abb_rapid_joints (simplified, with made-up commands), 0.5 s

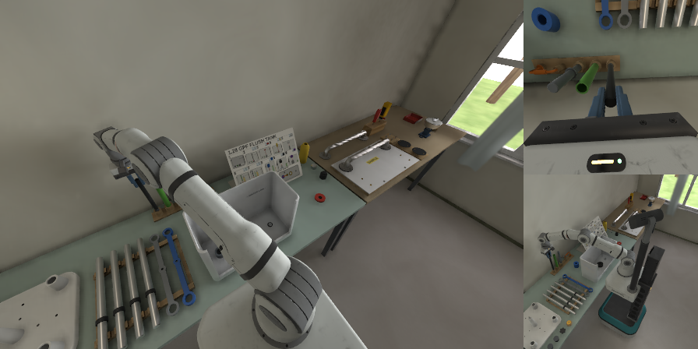R joints -21 60 50 0 71 18, 739 260 245, 0 0 -100, -6 100 0, 17. Torso joints 534. Base. Head -32 45. Camera -7 107 848, 60 -37 -71, -53 -85 0
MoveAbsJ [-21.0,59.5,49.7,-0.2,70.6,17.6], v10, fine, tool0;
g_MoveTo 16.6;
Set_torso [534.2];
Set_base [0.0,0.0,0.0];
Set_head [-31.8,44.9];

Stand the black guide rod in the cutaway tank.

MoveAbsJ [-19.8,44.3,62.7,0.2,73.0,15.4], v300, fine, tool0;
g_MoveTo 0.7;
Set_head [-31.7,44.9];
